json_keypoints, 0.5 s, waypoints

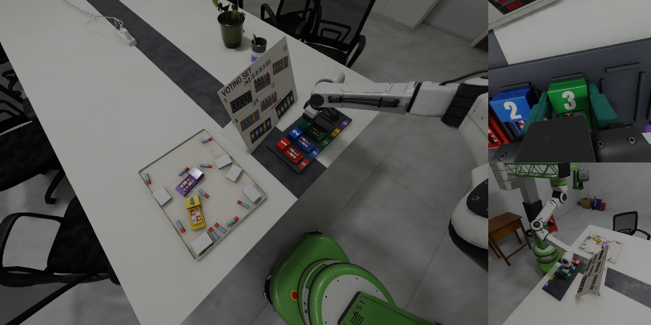R 650 -389 40, 0 0 -100, 2 -100 0, 57. Base. Head -42 65. Camera 487 154 657, 31 -28 -91, -67 -74 0
{"arm": {"points": [649.6, -389.0, 160.3, 648.9, -350.7, 40.2, 650.1, -428.0, 40.4]}, "base": [0.0, 0.0, 0.000], "head": [-0.733, 1.136]}

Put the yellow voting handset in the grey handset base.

{"arm": {"points": [649.4, -384.1, 183.8, 648.6, -342.7, 63.9, 650.1, -424.8, 63.7]}, "base": [0.2, 0.0, 0.000], "head": [-0.733, 1.134]}
